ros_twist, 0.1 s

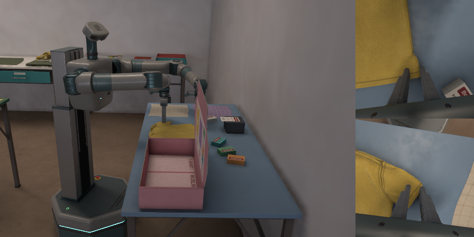R 457 171 19, 0 0 -100, -27 96 0, 22. L 689 177 18, 0 -1 -100, -27 96 -1, 25. Base. Camera 1037 -1705 752, -24 91 -34, 97 26 3

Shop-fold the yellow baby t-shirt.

right_twist: {linear: {x: 0.001, y: 0.000, z: -0.015}, angular: {x: 0.00, y: 0.00, z: 0.00}}
right_gripper: {position: 0.022}
left_twist: {linear: {x: 0.001, y: -0.004, z: -0.019}, angular: {x: 0.05, y: -0.03, z: 0.00}}
left_gripper: {position: 0.022}
cmd_vel: {linear: {x: 0.000, y: 0.000}, angular: {z: 0.00}}
